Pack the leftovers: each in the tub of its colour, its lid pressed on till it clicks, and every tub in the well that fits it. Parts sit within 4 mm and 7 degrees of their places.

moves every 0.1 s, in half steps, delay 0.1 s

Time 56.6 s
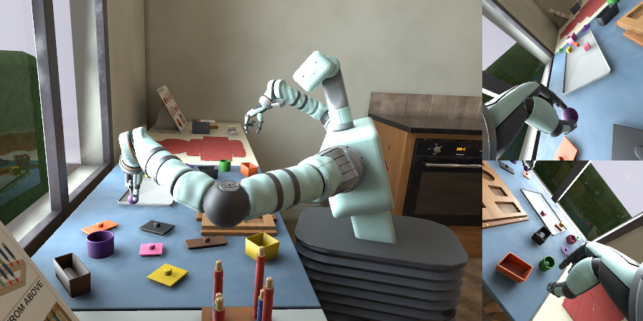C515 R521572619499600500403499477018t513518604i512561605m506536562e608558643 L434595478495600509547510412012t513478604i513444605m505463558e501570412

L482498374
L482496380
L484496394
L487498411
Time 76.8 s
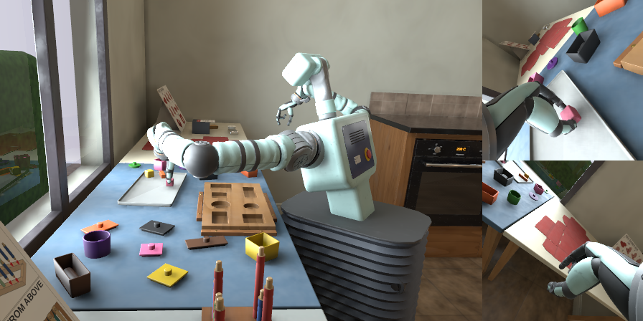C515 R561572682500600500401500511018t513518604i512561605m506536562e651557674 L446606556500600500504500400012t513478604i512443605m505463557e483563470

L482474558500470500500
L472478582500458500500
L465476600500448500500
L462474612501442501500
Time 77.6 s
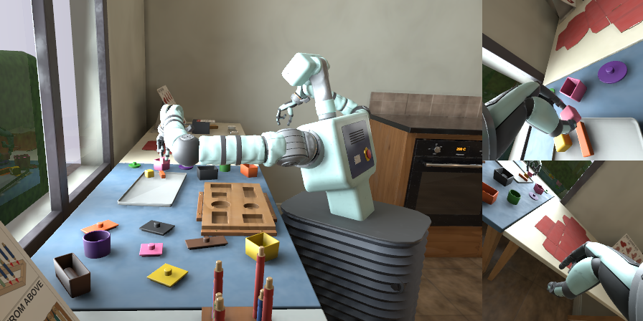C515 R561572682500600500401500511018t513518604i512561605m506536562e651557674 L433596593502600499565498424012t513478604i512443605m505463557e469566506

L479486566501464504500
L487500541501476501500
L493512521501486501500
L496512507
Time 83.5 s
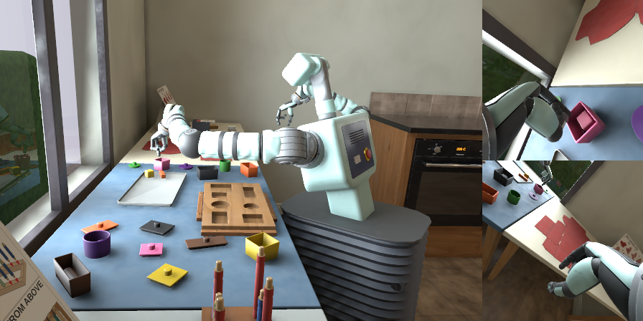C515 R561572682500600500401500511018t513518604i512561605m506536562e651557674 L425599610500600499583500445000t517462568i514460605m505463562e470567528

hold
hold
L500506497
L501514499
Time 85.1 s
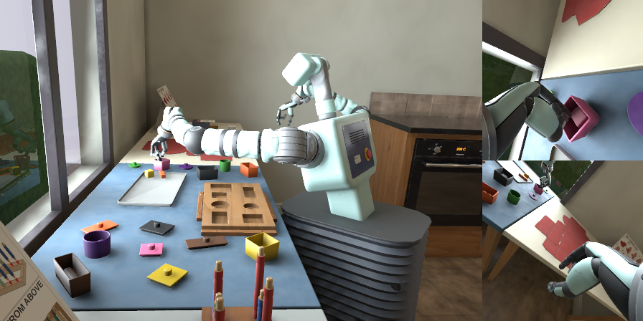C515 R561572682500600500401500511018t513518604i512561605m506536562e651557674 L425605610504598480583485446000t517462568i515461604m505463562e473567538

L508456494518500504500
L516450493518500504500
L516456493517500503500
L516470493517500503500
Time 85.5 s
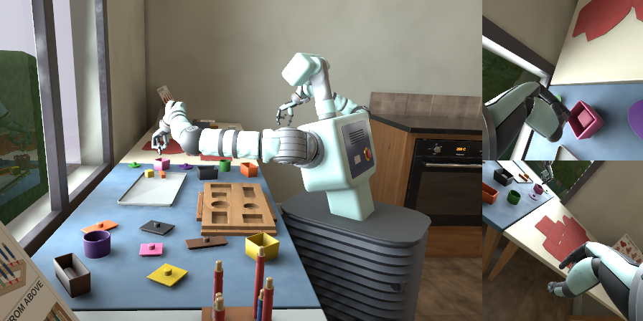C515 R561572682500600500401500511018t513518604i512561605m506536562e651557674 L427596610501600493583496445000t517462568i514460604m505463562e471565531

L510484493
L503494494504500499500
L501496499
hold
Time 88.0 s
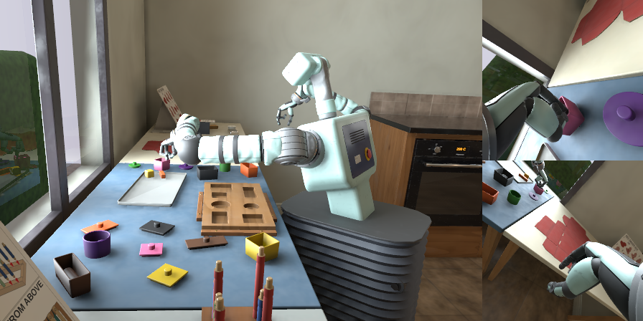C515 R561572682500600500401500511018t513518604i512561605m506536562e651557674 L433605611482598501582515445000t517462568i515461604m505463562e470572523

L503502497501500524500
L501500496501500516500
L501498496500500503500
L503482497499500490500
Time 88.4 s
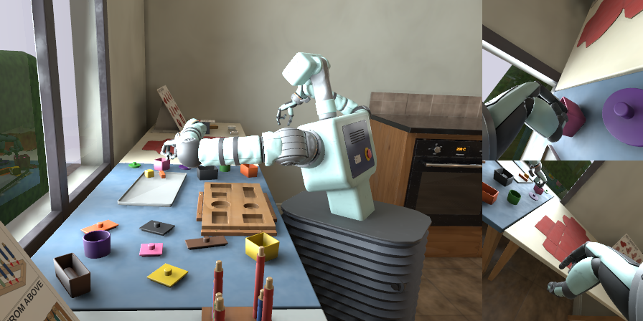C515 R561572682500600500401500511018t513518604i512561605m506536562e651557674 L433605611471596502580525445000t517462568i514460604m505463562e470573521

L500464497497500480500
L490452496499500476500
L477450494499500476500
L470460493497500475500
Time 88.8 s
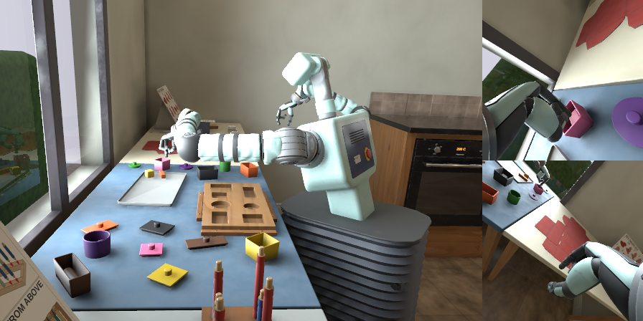C515 R561572682500600500401500511018t513518604i512561605m506536562e651557674 L432598610486599501582512444000t517462568i514460605m505463562e470569523

L472470494499500476500
L484482496500500486500
hold
L500496497
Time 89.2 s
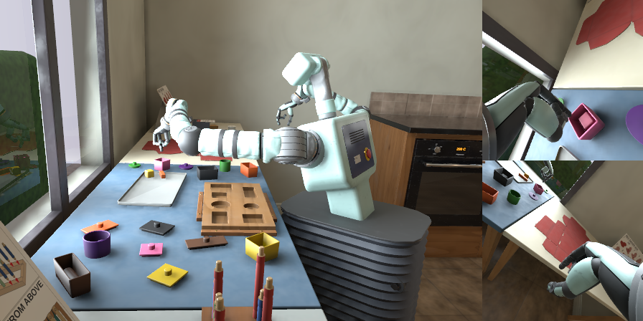C515 R561572682500600500401500511018t513518604i512561605m506536562e651557674 L428593610500600499583500444000t517462568i514460605m505463562e470564527

hold
hold
L503484497
L503472497501500499500
L501478496
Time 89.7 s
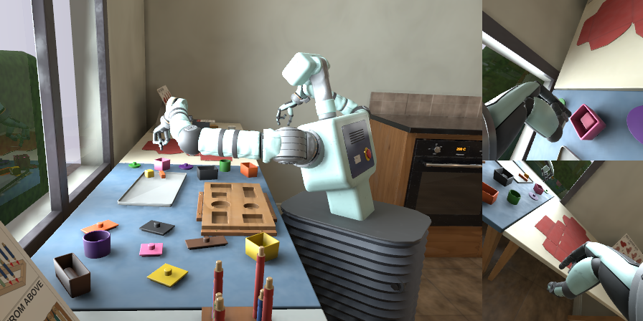C515 R561572682500600500401500511018t513518604i512561605m506536562e651557674 L428591610500600499583500444000t517462568i514460605m505463562e470564527

L500490497
hold
hold
hold
Lt500500506i499492502
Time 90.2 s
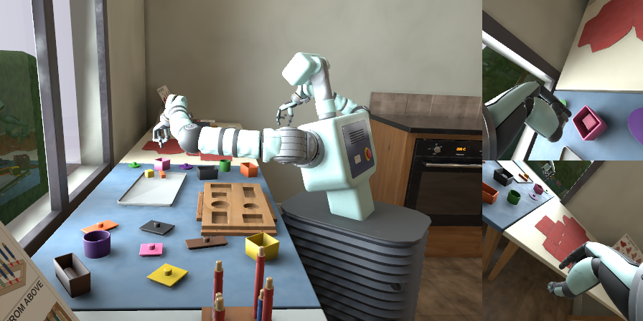C515 R561572682500600500401500511018t513518604i512561605m506536562e651557674 L428590610500600500583500444000t517462568i514460605m505463562e470563527

Lt499508525i498477504
Lt497528536i498462502
Lt496543529i499462498
Lt497539513i500472495
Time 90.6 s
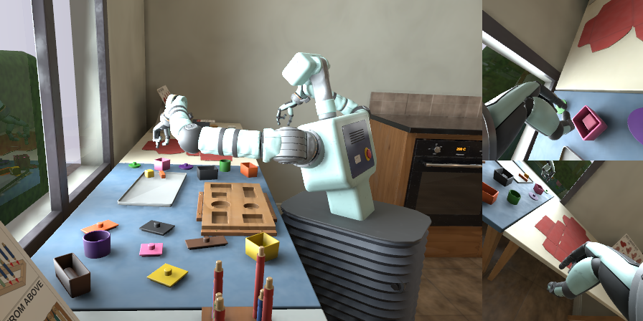C515 R561572682500600500401500511018t513518604i512561605m506536562e651557674 L428590610500600500583500444016t515476598i512432608m505463562e470563527

Lt498525500
Lt499512498
hold
hold
L499502476501506501500t500495501i500501500
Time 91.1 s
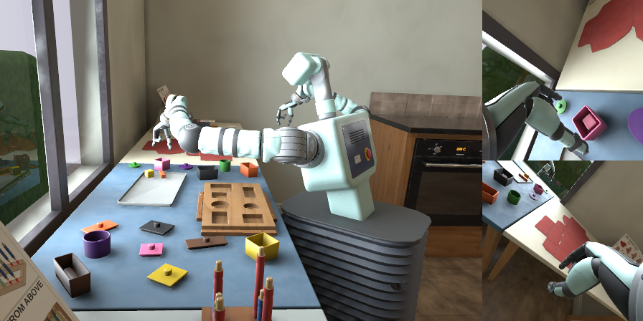C515 R561572682500600500401500511018t513518604i512561605m506536562e651557674 L428590610500600500583500444059t512510603i512415605m505463562e470563527

L493510453501514501500t500488501i500507500
L487518428500524500500t500486501i500511500
L486522412500530497500t500487500
L484524408501530499500t500488500i500509500
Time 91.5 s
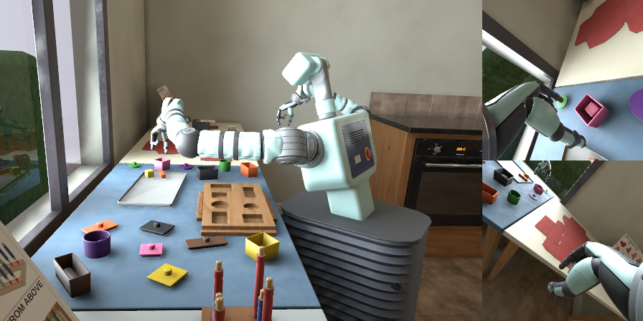C515 R561572682500600500401500511018t513518604i512561605m506536562e651557674 L426593598500600500575500434042t513498605i513424606m505463562e469566512

L484522414500528500500t500497500i500502500
L489516432500522500500t500496500i500505500m500500498
L493512453499514499500t500497500m500501500
L497504475499506499500i500504500
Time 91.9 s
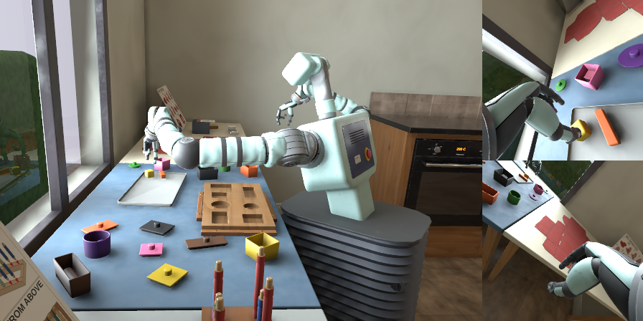C515 R561572682500600500401500511018t513518604i512561605m506536562e651557674 L423598583500600501562501421033t513492605i513429606m505463562e470568500

L500500492500502500500m500500501
Lt500497500i500504500m500500498
Lt500499500i500502500m500499500
Li500500499
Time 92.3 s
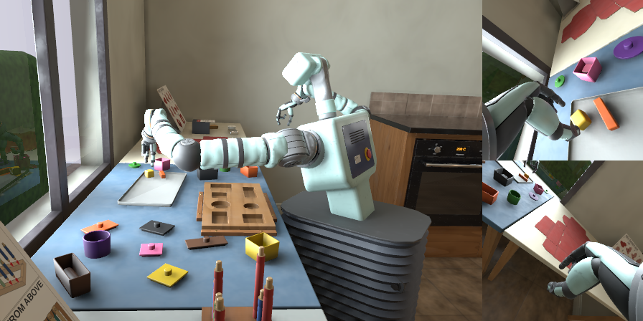C515 R561572682500600500401500511018t513518604i512561605m506536562e651557674 L422599580500600500559500419026t513488605i513434605m505464561e471569497

Li500499500m500500501
L503496500
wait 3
L501510499t500498500i500502500
L501522499t500495500i500505500m500500498
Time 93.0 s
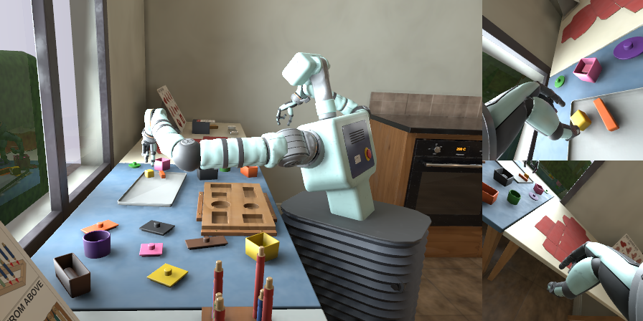C515 R561572682500600500401500511018t513518604i512561605m506536562e651557674 L422599580500600500559500420027t513488605i513434605m505463562e471568497

L501524499499500499500t500498500i500502500m500500501
L501522499m500500501
L501522499m500500501
L503518497
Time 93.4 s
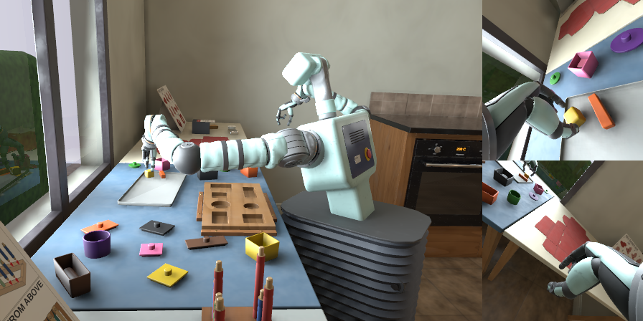C515 R561572682500600500401500511018t513518604i512561605m506536562e651557674 L422605580501600500559499420023t513485605i513436606m505464563e471571497

L503510497
hold
hold
Lt500497500i500504500
Lt500495500i500506500
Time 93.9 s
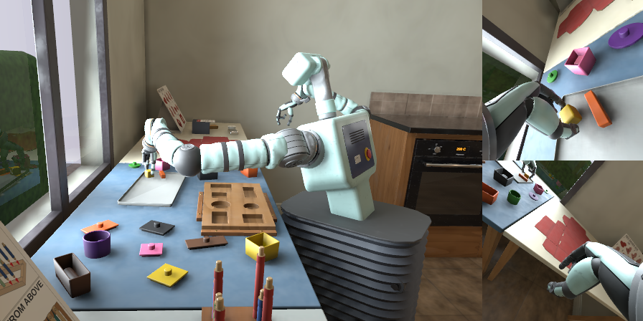C515 R561572682500600500401500511018t513518604i512561605m506536562e651557674 L422607580501600500559499420023t513485605i513436605m505464562e471572497

Lt500495500
Lt500499500i500502500
Lt500496499i500505499m500500498
Lt500498500i500502500m500499500
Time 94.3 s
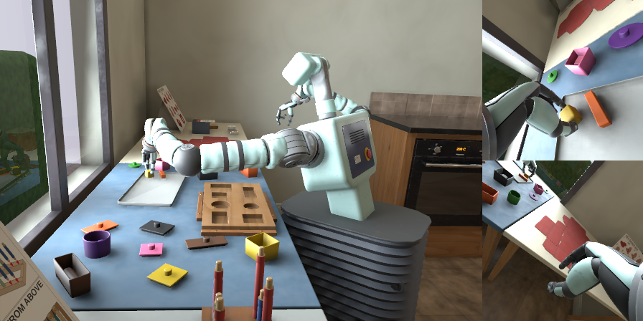C515 R561572682500600500401500511018t513518604i512561605m506536562e651557674 L422607580501600500559499420017t513481605i513441606m505464562e471572497

Lt500497499i500504499
Lt500497499m500500499
Lt500496499i500505499m500500497
hold
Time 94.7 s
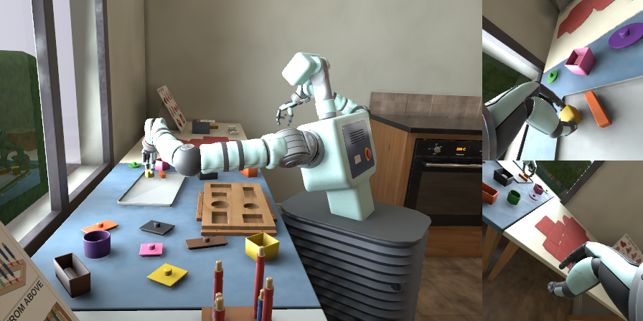C515 R561572682500600500401500511018t513518604i512561605m506536562e651557674 L422607580501600500559499420015t513480604i512443605m505463561e471572497

Lm500500497
hold
hold
L503478497
L507460496501502501500
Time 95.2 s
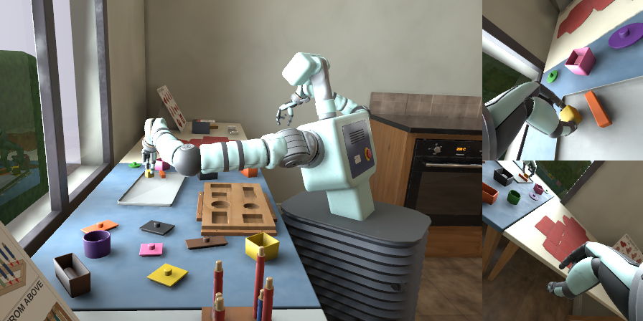C515 R561572682500600500401500511018t513518604i512561605m506536562e651557674 L422607580501600500559499420015t513480604i512443605m505463558e471572497

L521456487500508500500
L540460477500514500500e504476473
L558470465500520500500e513474451
L574482455501526499500
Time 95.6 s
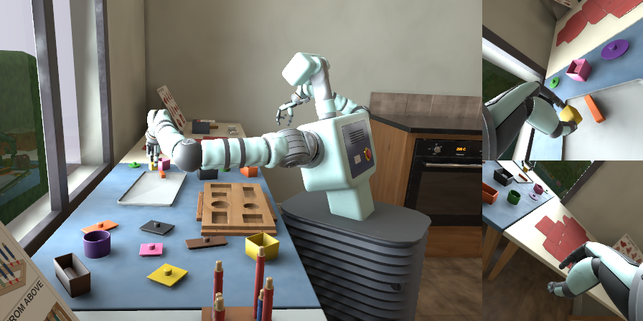C515 R561572682500600500401500511018t513518604i512561605m506536562e651557674 L428598577500600500553500415015t513480604i512443605m505463558e472568493

L588486446501532499500
L598486442499536499500
L600488439499536499500
L600488439500536497500
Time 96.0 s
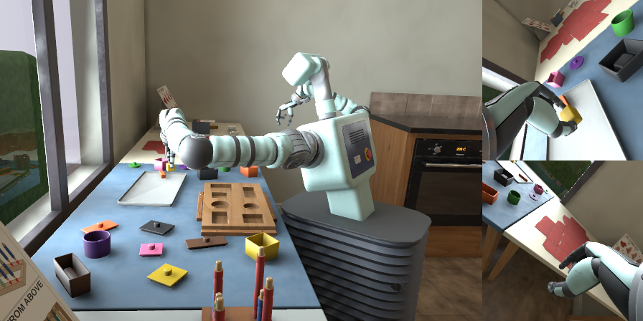C515 R561572682500600500401500511018t513518604i512561605m506536562e651557674 L448596565499600500531500405015t513480604i512443605m505463558e479560476

L598488442500536497500
L595488445500536497500
L583490450499530496500
L569492459497524497500
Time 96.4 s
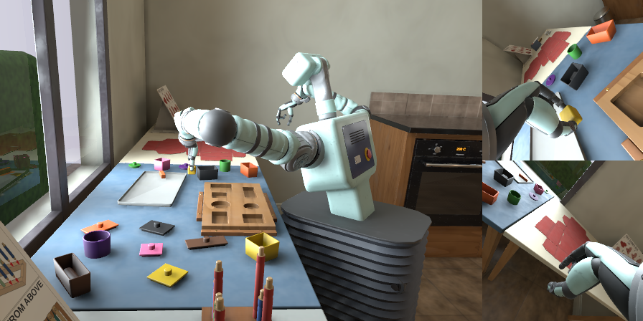C515 R561572682500600500401500511018t513518604i512561605m506536562e651557674 L468594553499600500505500400015t513480604i512443605m505463558e493542463

L551494469500520497500
L534494477501514499500
L517496486
L507496493
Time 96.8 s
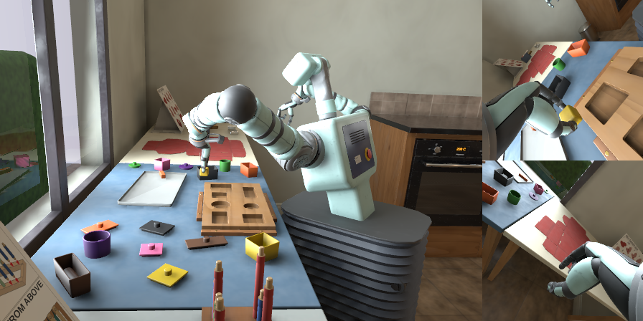C515 R561572682500600500401500511018t513518604i512561605m506536562e651557674 L478593547499600500493500400015t513480604i512443605m505463558e504527461

hold
hold
hold
B499501506
B496503517
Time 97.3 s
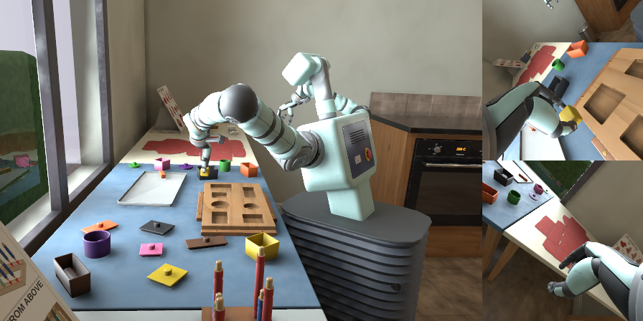C515 R561572682500600500401500511018t513518604i512561605m506536562e651557674 L478593547500600500493500400015t513480604i512443605m505463558e505527461

B493504530
B491506541
B489508551
B487509559
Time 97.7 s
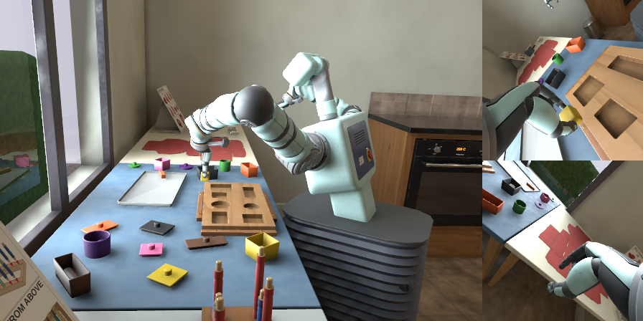C515 R548572673500600500400500501018t513518604i512561605m506536562e641557675 L480592530500600500503500400015t513480604i512443605m505463558e513526450

B485509566
B484510571
B483511574
B483511575
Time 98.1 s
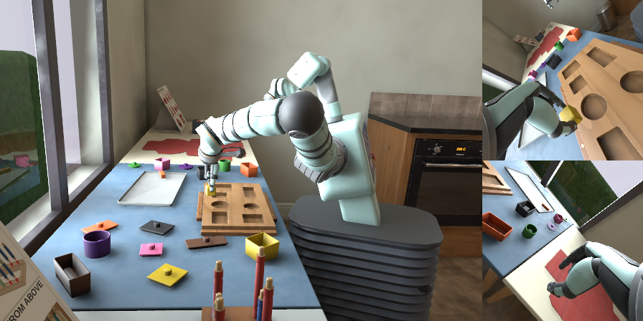C515 R522572647500600500403500477018t513518604i512561605m506536562e610557670 L490593492500600500527500404015t513480604i512443605m505463558e544527420

B483510574
B484510571
B486509565
B487508558
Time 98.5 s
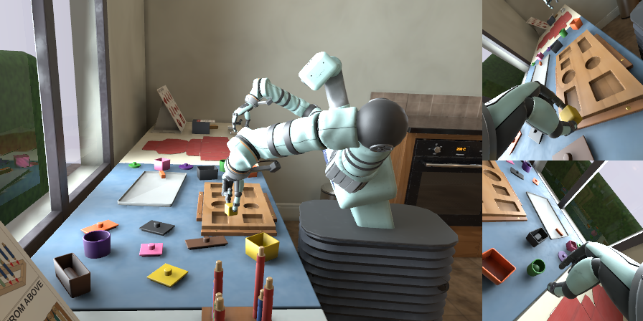C515 R506572621500600500409500458018t513518604i512561605m506536562e590557663 L505593463500600500545500411015t513480604i512443605m505463558e568527406

B489507549
B491506539
B494504528
B497503516
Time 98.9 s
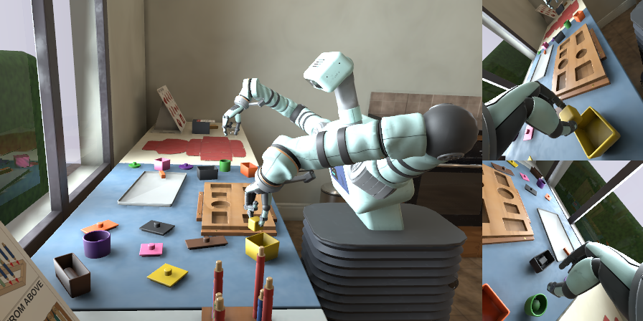C515 R498572601500600500416500446018t513518604i512561605m506536562e574556654 L519593445500600500557500418015t513480604i512443605m505463558e592527396

hold
hold
hold
hold
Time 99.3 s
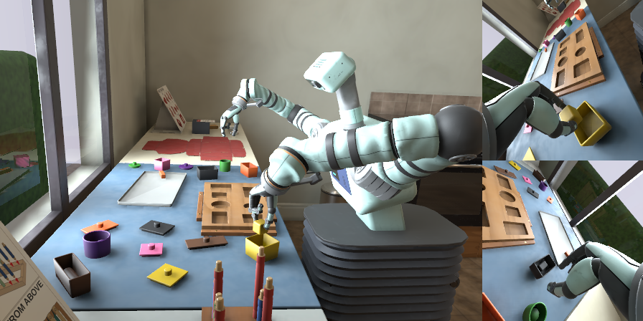C515 R496572599500600500417500445018t513518604i512561605m506536562e571556651 L520593443500600500559500419015t513480604i512443605m505463558e596527394

hold
hold
hold
hold
L507510499500502500500
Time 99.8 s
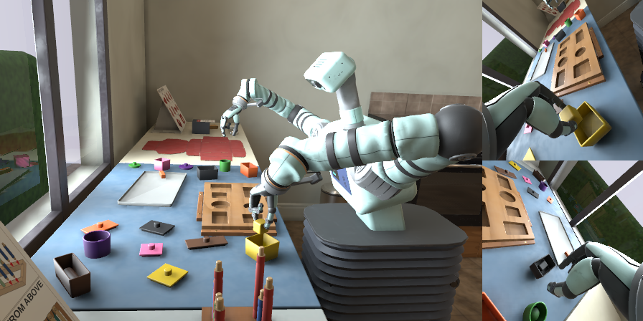C515 R497572599500600500417500445018t513518604i512561605m506536562e571557651 L520593443500600500559500419015t513480604i512443605m505463558e596527394

L511522497
L508524497500502500500
L504522499
L503520500
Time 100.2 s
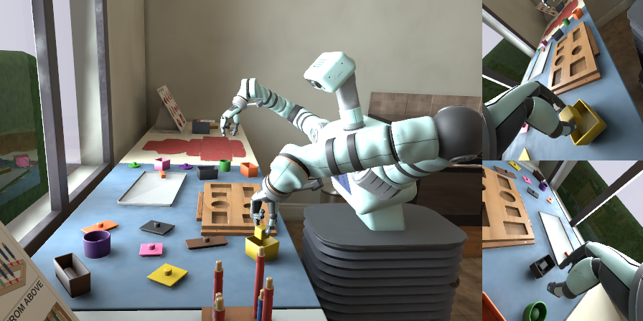C515 R497572599500600500417500445018t513518604i512561605m506536562e571557651 L521597443500600500558500418015t513480604i512443605m505463558e595528394

L503516500
L503508500
Lt500497500i501503500
L504498499t500499500i500501500
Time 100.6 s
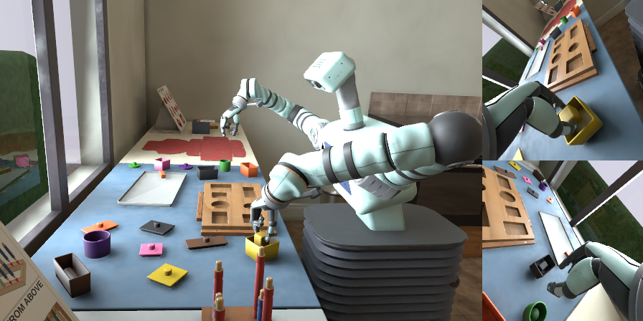C515 R497572599500600500417500445018t513518604i512561605m506536562e571557651 L521601443500600500557500418015t513480604i512443605m505463558e594529393

Lt500501500i500499500
Lt500501500i500499500
Lt500502500i500498500
Lt500503500i500497500
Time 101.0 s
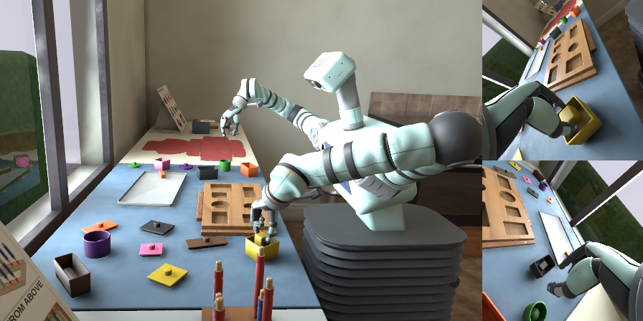C515 R497572599500600500417500445018t513518604i512561605m506536562e571557651 L522601443500600500558500418016t512481604i512442605m505463558e594529393

hold
Lt500501500i500497500m500500502
Lm500500503
Lm500500504
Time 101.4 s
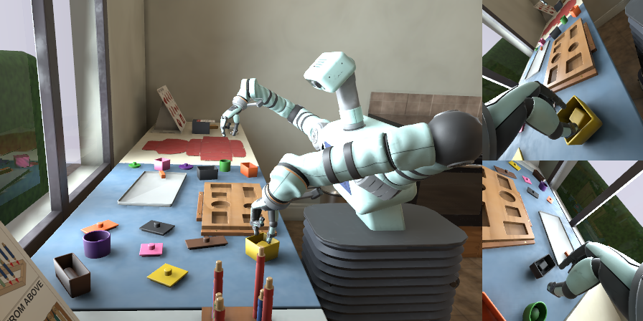C515 R497572599500600500417500445018t513518604i512561605m506536562e571557651 L522601443500600500558500418020t512484604i512439605m505463558e594529393

L503494500
L503482500
L501468499m500500501
L501462499t500501500
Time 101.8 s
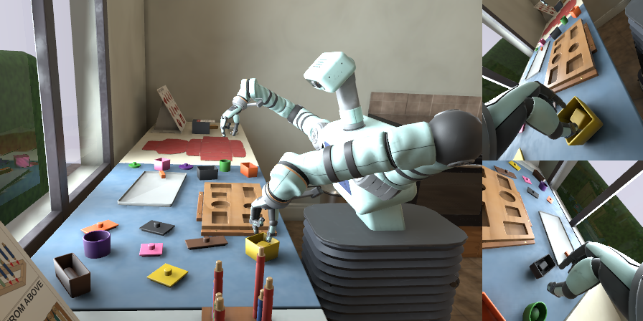C515 R497572599500600500417500445018t513518604i512561605m506536562e571557651 L522600443500600500558500418021t512484604i512437606m505463562e594529393

L503468500
L503480500
hold
hold
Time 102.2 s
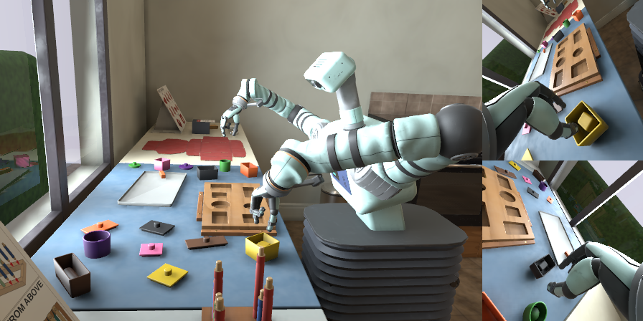C515 R497572599500600500417500445018t513518604i512561605m506536562e571557651 L522594443500600500558500418021t512484604i512437606m505463562e596526394

hold
hold
hold
L503498497
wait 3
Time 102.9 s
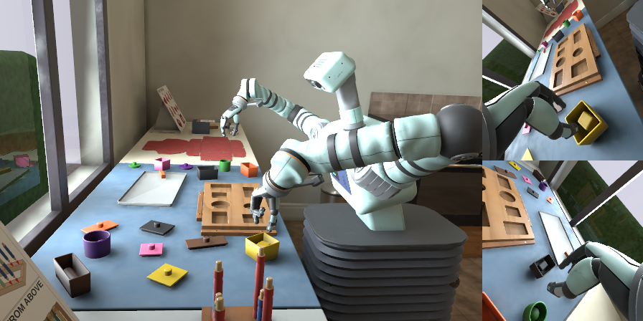C515 R497572599500600500417500445018t513518604i512561605m506536562e571557651 L521594442500600500558500418021t512484604i512437606m505463562e596526394

Lt504498501i500498500m500500501
Lt524487499i500487500m499498514
Lt541469488i502462491m498478537
Lt541453474i506452482m498434538
Lt519445463i508461480m499416514
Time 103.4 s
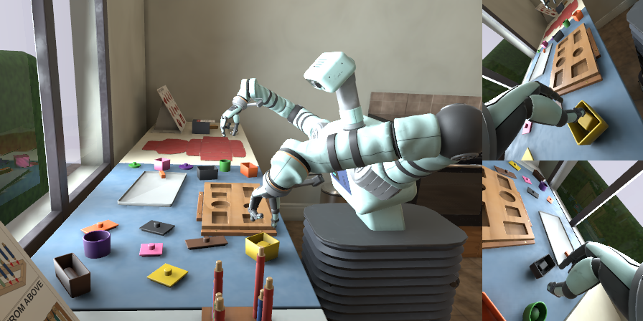C515 R497572599500600500417500445018t513518604i512561605m506536562e571557651 L521594442500600500558500418020t544467600i513413603m504455589e596526394

Lt496454466i507479486m500429486
Li505492493
Lt493490492i501500501m500489490
Lt496503504i496517513m500515510
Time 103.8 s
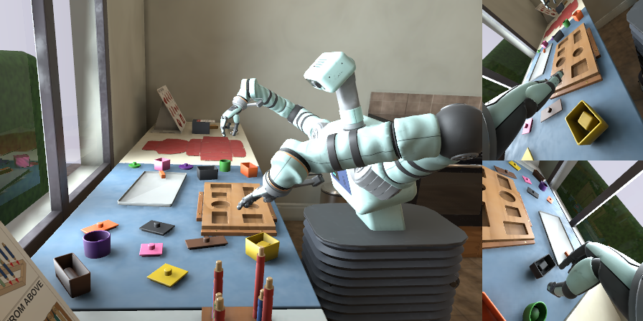C515 R497572599500600500417500445018t513518604i512561605m506536562e571557651 L521594442500600500558500418024t551415563i521383585m503374588e596526394

Lt495517510i493544522m500557517
Lt486528511i494566517m501583491
Lt476537503i497556507m502568466
Lt475532496m502535459
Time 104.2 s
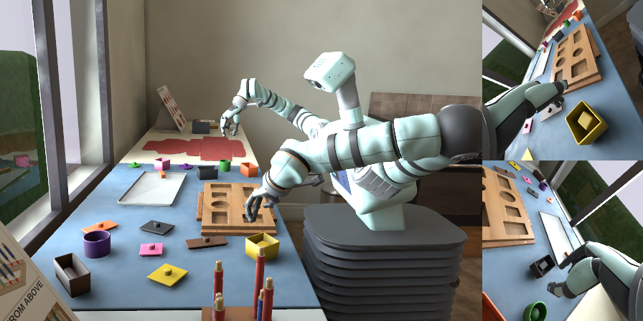C515 R497572599500600500417500445018t513518604i512561605m506536562e571557651 L521594442500600500558500418000t541433574i514434608m503444596e596526394

Lt483522495
Lt490512496i500503499
Lt496504498i500503499
L507504493t497503498i500505499
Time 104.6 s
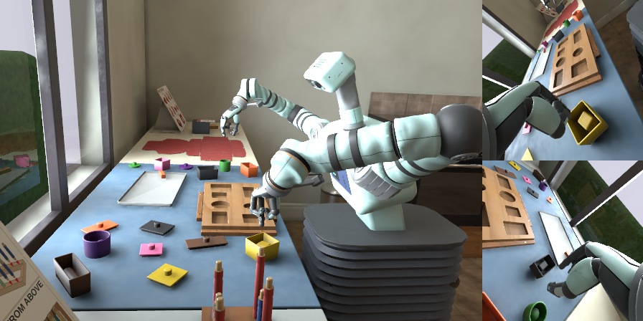C515 R497572599500600500417500445018t513518604i512561605m506536562e571557651 L521594442500600500558500418000t520461569i514455606m505463563e596526394

L513518484
L517524480
L517524477
L514516483
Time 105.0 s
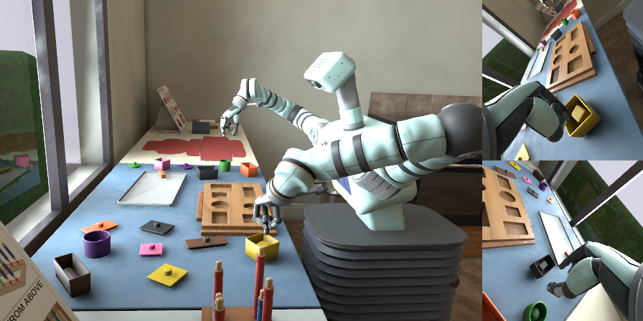C515 R497572599500600500417500445018t513518604i512561605m506536562e571557651 L524599438500600500558500418000t518463568i515461604m505463563e599526395

L507506493
hold
hold
hold
L503508500
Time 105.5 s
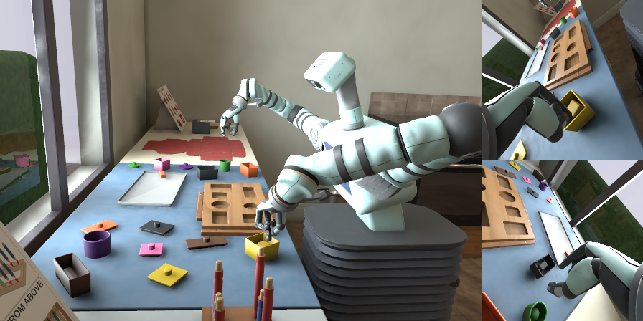C515 R497572599500600500417500445018t513518604i512561605m506536562e571557651 L525600438500600500558500418000t518463568i515461604m505463563e599526395

L503518500
L501522499
L501518499
L497508500
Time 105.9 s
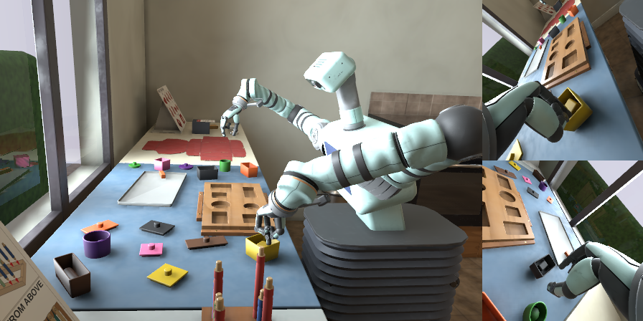C515 R497572599500600500417500445018t513518604i512561605m506536562e571557651 L525604438500600500558500418000t518463568i515461604m505463563e597527394

L493500501
L493498501
L494498503
hold
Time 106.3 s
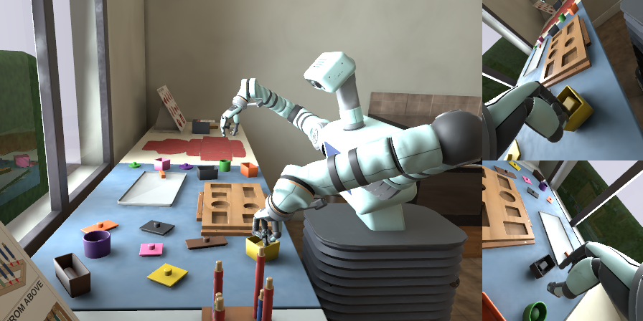C515 R497572599500600500417500445018t513518604i512561605m506536562e571557651 L523605438500600500558500418000t518463568i515461604m505463563e595529393

L500494500
L501482499
L503468500
L501458507
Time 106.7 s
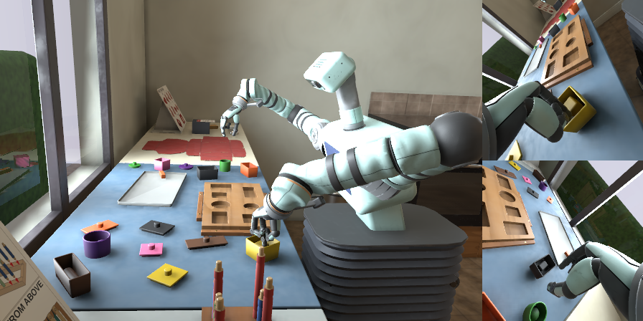C515 R497572599500600500417500445018t513518604i512561605m506536562e571557651 L522604438500600500558500418000t518463568i515461604m505463563e595529393

L500454514
L500460517
L500472514
L500484508
